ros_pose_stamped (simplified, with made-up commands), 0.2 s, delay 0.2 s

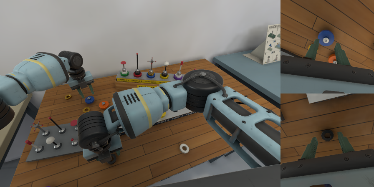R 324 85 41, 1 -1 -100, 21 -98 1, 55. L 655 218 65, 0 -2 -100, 44 -90 2, 43. Base. Head -8 45. Camera 167 -11 519, 70 -10 -71, -14 -99 0
right_pose: {position: {x: 0.3243, y: 0.0851, z: 0.0414}, orientation: {x: 0.994, y: 0.106, z: 0.003, w: 0.006}}
right_gripper: {position: 0.0552}
left_pose: {position: {x: 0.6548, y: 0.2177, z: 0.0650}, orientation: {x: 0.974, y: 0.225, z: -0.002, w: 0.008}}
left_gripper: {position: 0.0429}
base: {forward: 0.0000, left: 0.0000, turn_left: 0.000}
head: {pan: -0.141, tilt: 0.786}

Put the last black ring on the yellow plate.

right_pose: {position: {x: 0.3205, y: 0.0840, z: 0.0153}, orientation: {x: 0.994, y: 0.106, z: 0.002, w: 0.006}}
left_pose: {position: {x: 0.6548, y: 0.2175, z: 0.0651}, orientation: {x: 0.974, y: 0.225, z: -0.002, w: 0.008}}
